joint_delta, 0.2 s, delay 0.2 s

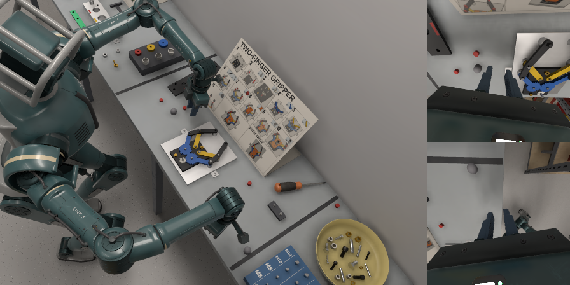R joints 108 48 -108 77 -77 88 -107, 541 -328 906, 0 0 -100, -72 -70 0, 22. L joints 104 33 -105 89 -70 86 -111, 478 144 880, -13 -4 -99, 28 -96 1, 28. Torso joints 280. Base. Camera 360 -699 1995, 14 52 -84, 99 -7 13

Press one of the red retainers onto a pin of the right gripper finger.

L520618470630410460501500 B500500500
